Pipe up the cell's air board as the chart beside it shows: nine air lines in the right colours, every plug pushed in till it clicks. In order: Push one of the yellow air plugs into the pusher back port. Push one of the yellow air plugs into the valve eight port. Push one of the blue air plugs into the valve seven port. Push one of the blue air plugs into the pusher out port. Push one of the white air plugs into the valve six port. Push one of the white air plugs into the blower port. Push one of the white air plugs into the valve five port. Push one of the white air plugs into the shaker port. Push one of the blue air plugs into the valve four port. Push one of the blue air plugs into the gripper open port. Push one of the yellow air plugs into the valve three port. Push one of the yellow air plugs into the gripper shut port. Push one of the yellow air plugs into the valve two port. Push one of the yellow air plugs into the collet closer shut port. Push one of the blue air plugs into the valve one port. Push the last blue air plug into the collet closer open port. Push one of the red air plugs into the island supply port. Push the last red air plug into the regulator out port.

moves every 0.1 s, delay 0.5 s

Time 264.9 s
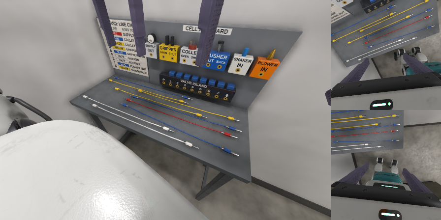C545 R529519282500600500578500437128e577486236 L472529341500600500578500437128e412484303 E539545

hold
B500500502
B500500509
B500500517
B500500526
L499500500 B500500534
B500500542
R499500500 L499500500 B500500549
B500500556
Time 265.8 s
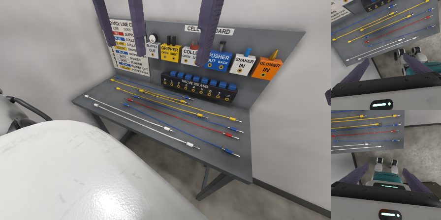C545 R529519282500600500578500437128e577486235 L472529341500600500578500437128e412484303 E539545

B500500562
L499500500 B500500567
B500500571
B500500575
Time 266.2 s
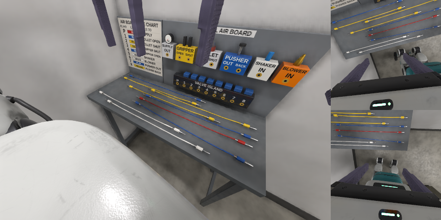C545 R529519282500600500578500437128e577486234 L472529341500600500578500437128e413484304 E539545

B500500577
B500500579
B500500580
B500500580
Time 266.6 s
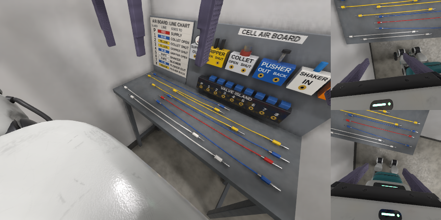C545 R528519282500600500578500437128e577486233 L471529341500600500578500437128e414485305 E539545

B500500579
B500500577
B500500574
B500500570
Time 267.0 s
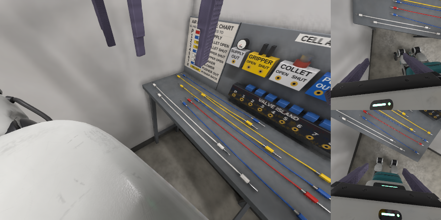C545 R528519282500600500578500437128e577486233 L471529341500600500578500437128e414485305 E539545

B500500566
B500500560
B500500554
B500500547
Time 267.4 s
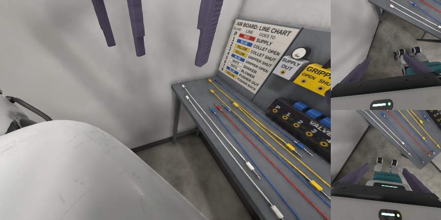C545 R528519282500600500578500437128e577486233 L471529341500600500578500437128e414485305 E539545

L501500500 B500500540
B500500532
B500500524
B500500516
